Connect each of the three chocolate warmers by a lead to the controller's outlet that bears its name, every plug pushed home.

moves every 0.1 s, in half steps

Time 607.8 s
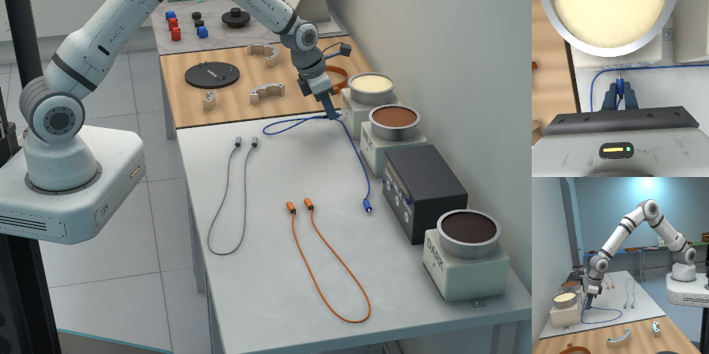C533 R533763724534594506518500402013e448649689

R510498501
R511498502
R513500501
R513500501
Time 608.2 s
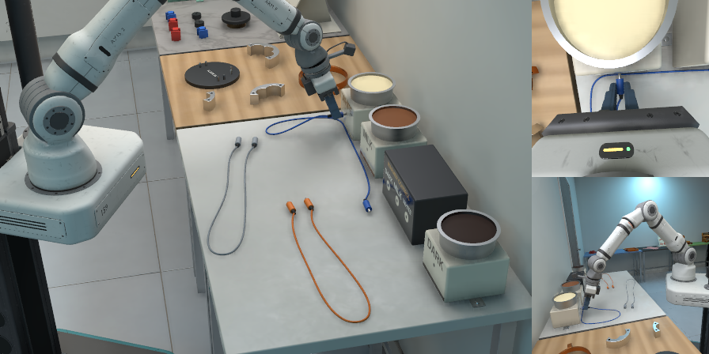C533 R536763725534594506518500402013e449650689

R511500502499498498500
R511498502
R517500504
R519500504
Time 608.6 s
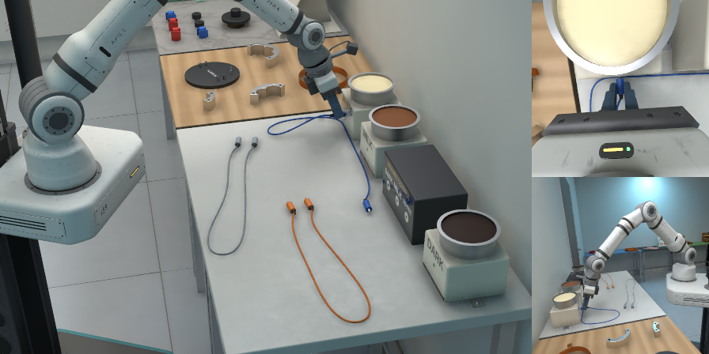C533 R537763725534594506519500402013e450651689

R518502503
R521502503
R524502504
R524502504
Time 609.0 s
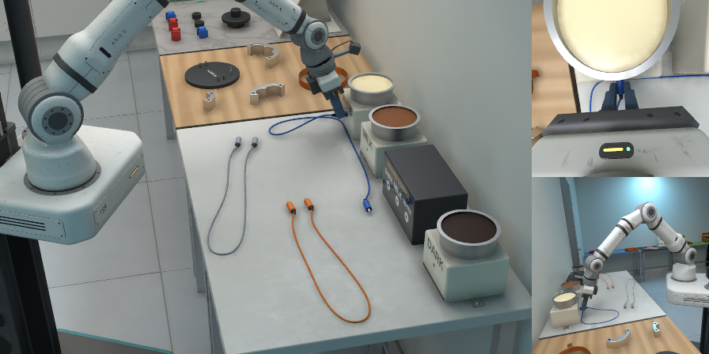C533 R538763725532594506519499402013e451652690

R527502504
hold
R506502501501500497500
hold
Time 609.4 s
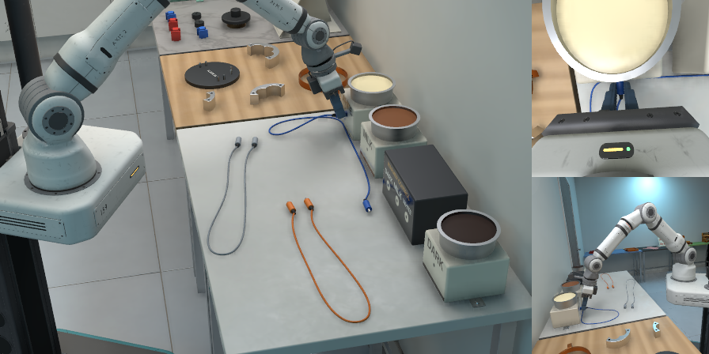C533 R538763725532595506519499402013e452652690

hold
hold
hold
hold
R502502499501500494500
